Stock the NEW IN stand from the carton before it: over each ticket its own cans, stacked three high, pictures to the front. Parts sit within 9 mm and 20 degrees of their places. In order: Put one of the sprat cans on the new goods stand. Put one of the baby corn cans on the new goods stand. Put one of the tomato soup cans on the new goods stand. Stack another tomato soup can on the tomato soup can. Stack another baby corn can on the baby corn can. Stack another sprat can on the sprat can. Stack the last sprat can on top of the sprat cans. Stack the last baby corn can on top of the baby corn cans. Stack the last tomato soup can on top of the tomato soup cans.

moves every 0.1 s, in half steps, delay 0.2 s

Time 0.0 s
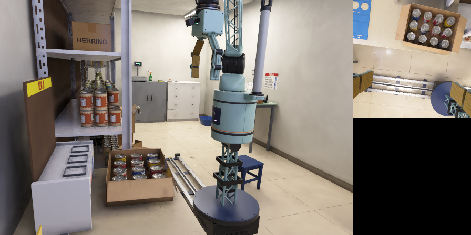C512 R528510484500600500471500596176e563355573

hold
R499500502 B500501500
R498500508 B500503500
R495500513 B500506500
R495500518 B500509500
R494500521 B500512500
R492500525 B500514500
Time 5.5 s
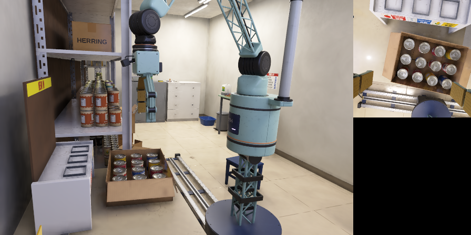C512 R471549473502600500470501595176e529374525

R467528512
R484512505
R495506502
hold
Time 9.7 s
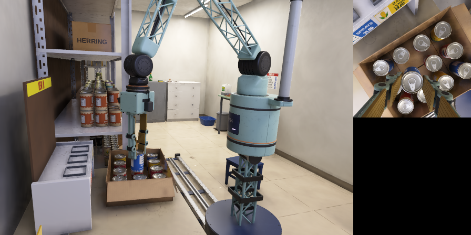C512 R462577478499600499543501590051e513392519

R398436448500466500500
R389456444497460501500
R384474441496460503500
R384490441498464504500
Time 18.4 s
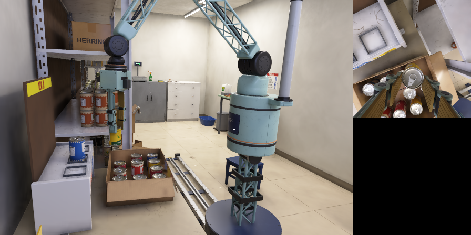C512 R436563502500600500523500597051e502389540

R408488424497426501500
R412500435496436503500
R425506449496450504500
R444508465495466506500
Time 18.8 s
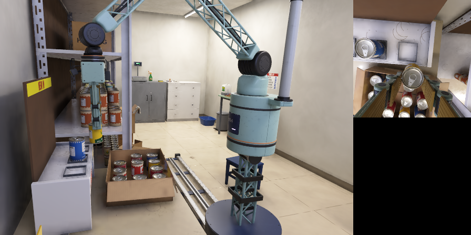C512 R419557486502600502470499595051e498398533

R463506477497478505500
R481504488
hold
R498498499
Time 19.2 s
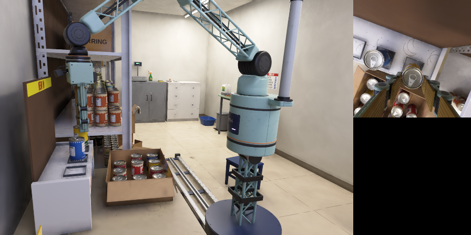C512 R409559480501600501449500586051e492409530

hold
R500500500
R500512500
R498520499
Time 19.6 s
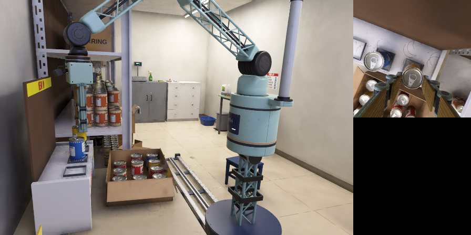C512 R408559479500600500449500586051e492409529

R498524499
R500518500
R500508500499500502500
hold
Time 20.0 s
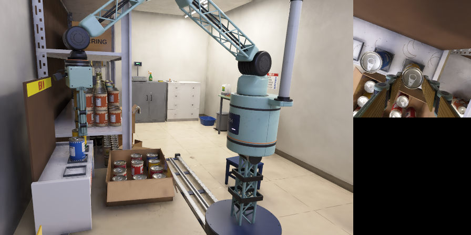C512 R408563479500600501449500586051e491411529

hold
R500500500500500500514
hold
hold
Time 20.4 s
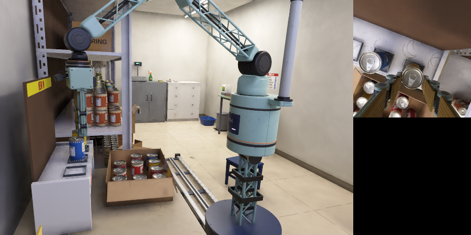C512 R408563479500600500449500586051e491411529

hold
hold
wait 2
R502478501
R508458502
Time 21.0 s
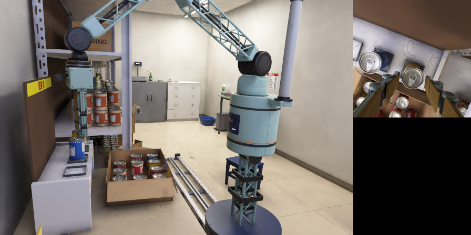C512 R408563479500600500449500586065e491411529

R530450511
R555464519500504500496
R584488529501512498500
R605508535501522498500
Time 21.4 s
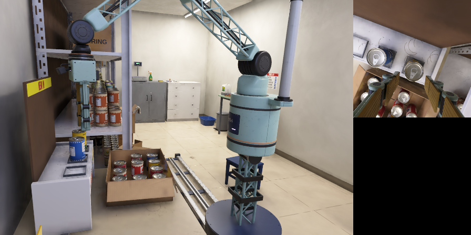C512 R414555481499600500450500587065e497402531

R612532539501536498500
R611546538501546498500
R603560536500558496500
R596572533501566494500
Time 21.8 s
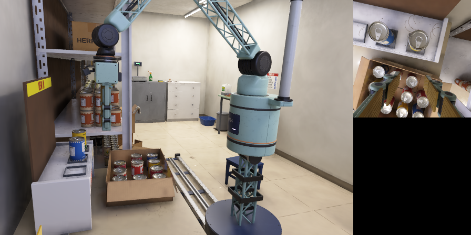C512 R433559488498600499467500595061e504392533

R587582531503566495500
R579588526502560496500
R562586523502550496500
R545578518501538498500
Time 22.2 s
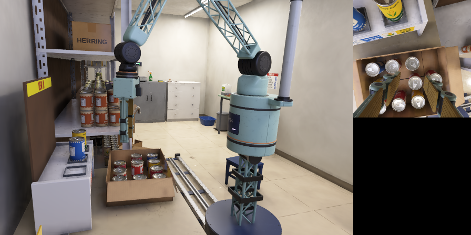C512 R452574495499600500512500599061e507390531

R527560509501526498500
R514542503499514497500
R504518500499506497500
R502506501
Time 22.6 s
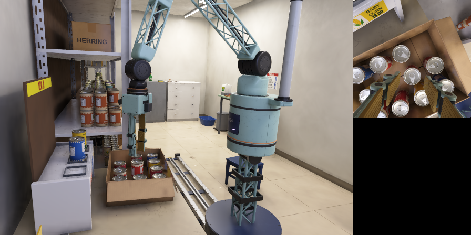C512 R461589498499600500537500593061e503397526

R500500500500500500500
hold
hold
R500518500
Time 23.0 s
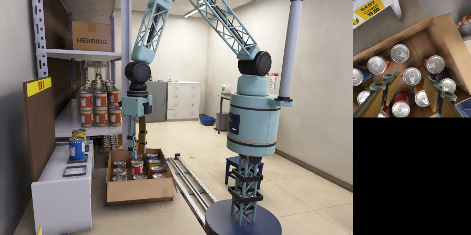C512 R461591498500600500538500592061e502399526

R500538500
R500552500
R500548500
R500534500
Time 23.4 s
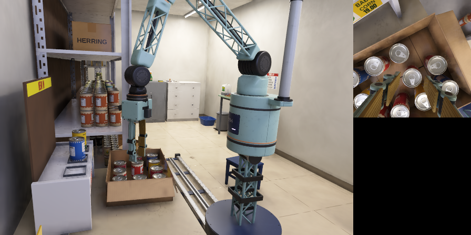C512 R461596498500600500538500592061e500402525

R500522500499500502481
R500510500
R500506500
hold
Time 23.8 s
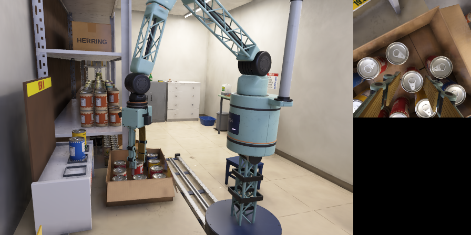C512 R461602498500600500538500592061e497408522

hold
hold
hold
hold
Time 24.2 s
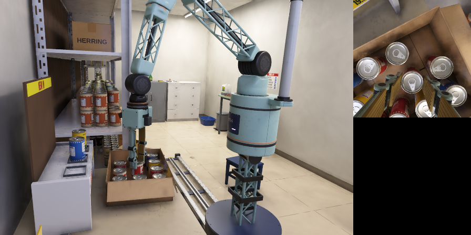C512 R461603498500600500538500592051e497409522

R500474500
R500444500
R497406492
R491386478501498498500
R481382452502494496500
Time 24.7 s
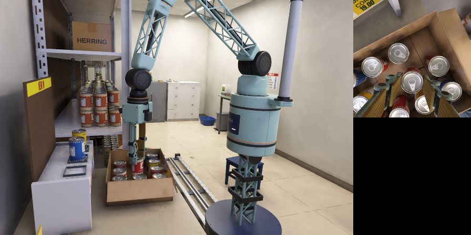C512 R461595498499600500538501592051e499404524

R470392426501492498500
R459414405501488498500
R451430392500482500500
R447446383499476502500
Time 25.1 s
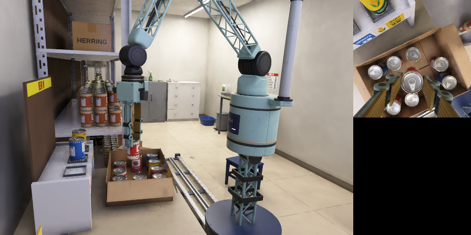C512 R457573487500600500534500594051e509391526

R443458382496474503500
R440466380496472503500
R435476380496470503500
R429486379496472503500
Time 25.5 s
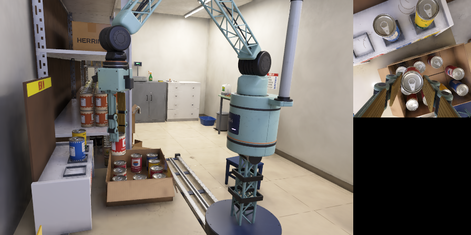C512 R446561463501600502518498598051e511395518

R427494382494476504500
R427502396494482504500
R433506412494486504500
R447510437495490506500
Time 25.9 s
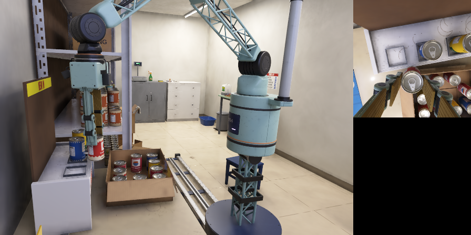C512 R431558437502600502499498600051e505416505

R462510460496494504500
R480506483
R491502495496498503500
hold
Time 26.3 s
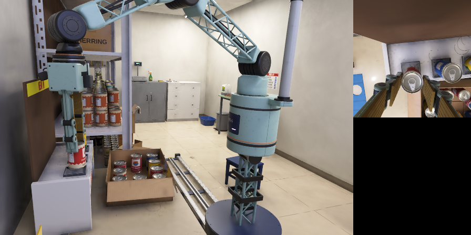C512 R423559428501600501494499600051e502428500

R500498500
R500502500
R499510497
R499520497
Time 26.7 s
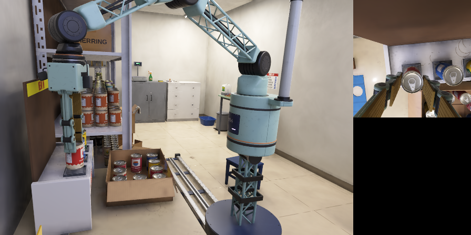C512 R422560428500600500493500600051e502427501

R500524500
R499520502
hold
R500502500
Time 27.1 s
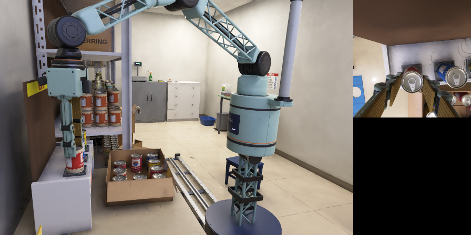C512 R422563428500600500493500600051e501430500

hold
hold
hold
R500502500500500500514
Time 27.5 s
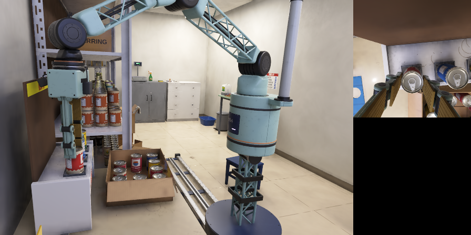C512 R422564428500600500493500600051e501430500

R500500500
hold
hold
hold
hold
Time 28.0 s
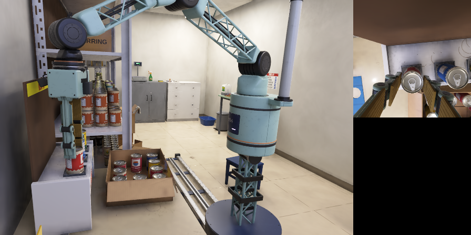C512 R422564428500600500493500600065e501430500

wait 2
R500476500
R504452502
R521440513500502500500
R544452524500504500495
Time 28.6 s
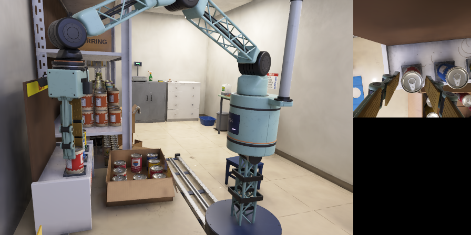C512 R422563428500600500493500600065e502429500

R575476542500508500500
R598494559501512498500
R610516567501520498500
R610526567502526496500
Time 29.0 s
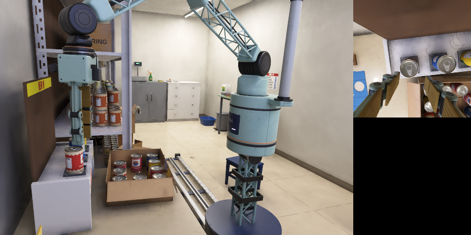C512 R433554434499600499497501600060e511408506

R612536566504530497500
R610544562504534496500
R608554561503538495500
R602564561503540495500
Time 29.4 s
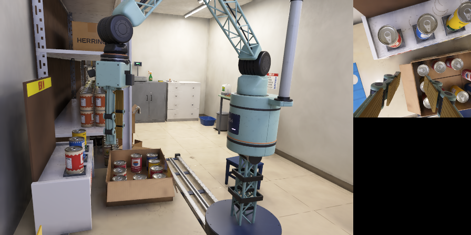C512 R453558446498600498513502599060e518396509

R596572558502538496500
R588580551502532496500
R569586542503524495500
R548582529503518495500
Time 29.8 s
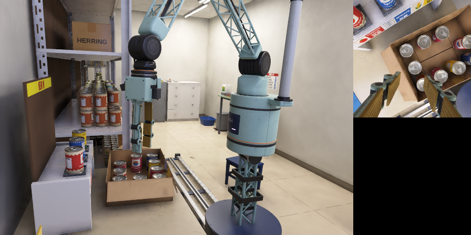C512 R477573460498600499542502591060e524391508

R526566515504512497500
R512546506503508499500
R504522502
hold
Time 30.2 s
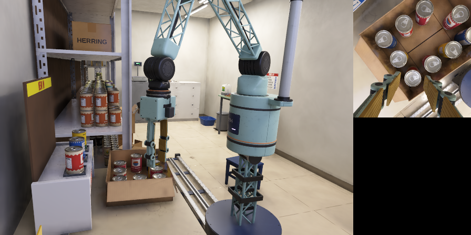C512 R485587465499600500552501585060e522397504

hold
hold
R500520500
R500540500
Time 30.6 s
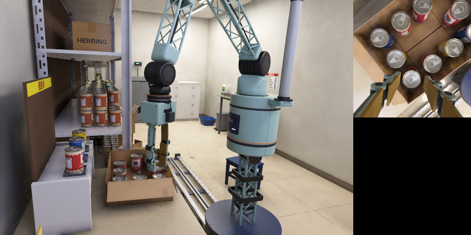C512 R486590466500600500554500584060e521399503

R500552500
R500548500
R500534500
R500522500497500501482
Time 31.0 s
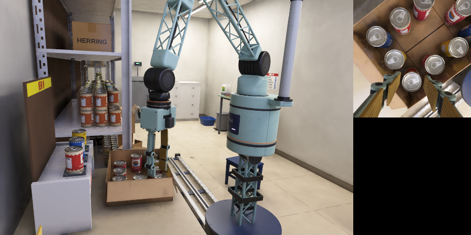C512 R486597466500600501554499584060e519405501

R500510500
R499504502500500500500
hold
R500500500
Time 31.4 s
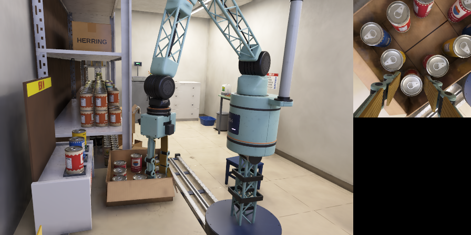C512 R486602466500600500554500584060e517409499

hold
hold
hold
hold
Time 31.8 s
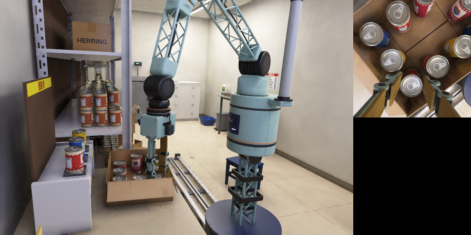C512 R486602466500600500554500584052e517409499

R500478500
R500450500
R498414499
R491392495500502500500
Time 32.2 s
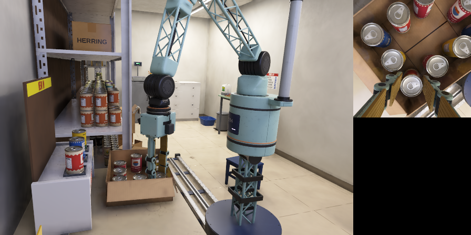C512 R486598466500600500554500584051e518405500

R479380487501508498500
R467378481501516498500
R449386472501524498500
R438394467501530498500
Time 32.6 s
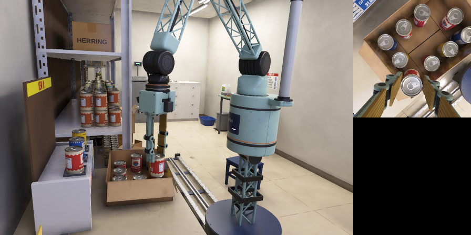C512 R482575464499600500558501581051e525390509

R426404460500540500500
R418414454499548502500
R411422450499558502500
R405432445499562502500
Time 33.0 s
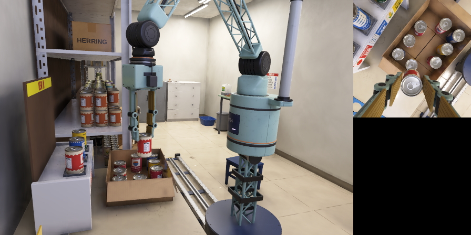C512 R470556457501600501575499566051e526385513

R397446443499562502500
R391458440498560504500
R389470439497552505500
R392480439497544505500
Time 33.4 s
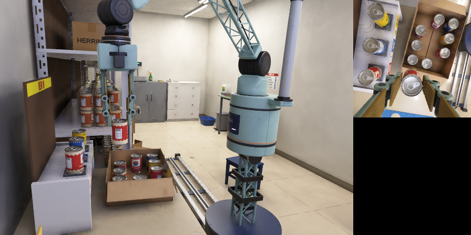C512 R451543446502600502596498529051e521390513

R401492443497536505500
R414502452496528504500
R435506465496520504500
R456504476496512504500
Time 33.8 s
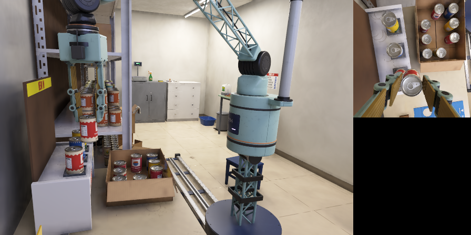C512 R430539435502600502600498499051e510407507

R478504486
hold
hold
hold
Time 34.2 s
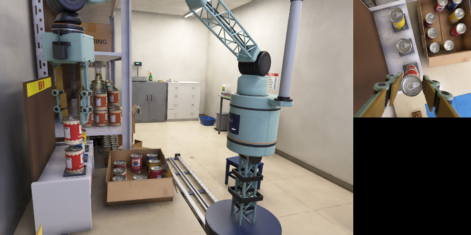C512 R422539430501600500600499492051e505417505

R500510500
R500522500
R500524500
R501516498
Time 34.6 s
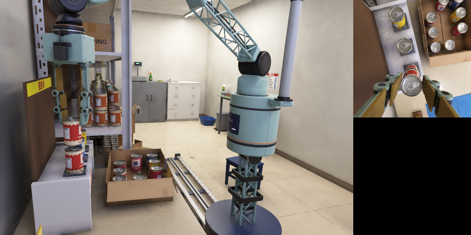C512 R422540430500600500600500492051e505416505

R500506500
R500502500
hold
hold
